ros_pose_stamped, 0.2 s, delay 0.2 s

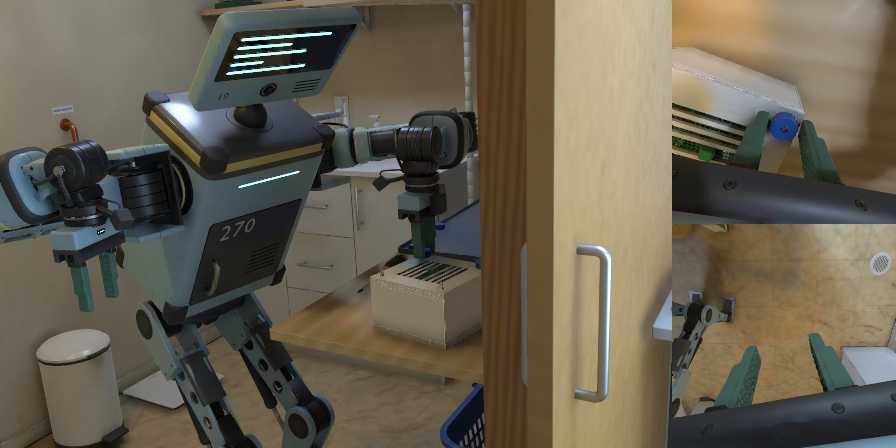R 290 -473 172, 0 0 -100, 39 -92 0, 50. L 484 113 120, 0 1 -100, -14 99 1, 32. Base. Camera 1301 -970 542, -67 69 -26, 73 68 -7
right_pose: {position: {x: 0.2898, y: -0.4728, z: 0.1719}, orientation: {x: -0.980, y: -0.199, z: 0.000, w: 0.000}}
right_gripper: {position: 0.0504}
left_pose: {position: {x: 0.4840, y: 0.1125, z: 0.1202}, orientation: {x: 0.069, y: -0.998, z: -0.003, w: 0.001}}
left_gripper: {position: 0.0322}
base: {forward: 0.0000, left: 0.0000, turn_left: 0.000}

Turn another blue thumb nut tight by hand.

left_pose: {position: {x: 0.4841, y: 0.1118, z: 0.1201}, orientation: {x: 0.283, y: -0.959, z: -0.003, w: 0.002}}
left_gripper: {position: 0.0000}
base: {forward: 0.0000, left: 0.0001, turn_left: 0.000}
